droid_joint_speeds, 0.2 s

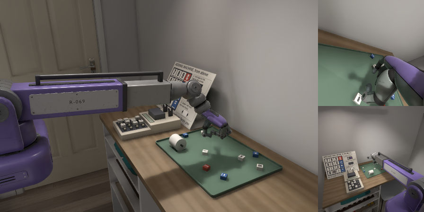R joints 2 85 146 -26 -61 47, 754 -83 69, -7 -1 -100, 75 -66 -5, 15, tips 17 24 104, 17 71 105, 6 36 87, -8 31 79, -18 32 70. Torso joints 695. Base. Camera 163 -818 558, 40 85 -34, 90 -44 -4

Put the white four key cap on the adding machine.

[0.16, -0.11, 0.279, -0.48, -0.58, 1.17, 0.84, 0.000, 0.000, 0.000, 0.000, 0.000, 0.000, 0.000, 0.000, 0.000, 0.000, 0.000, 0.000, 0.000, 0.000, 0.000, 0.000, 0.000, 0.000, 0.00]
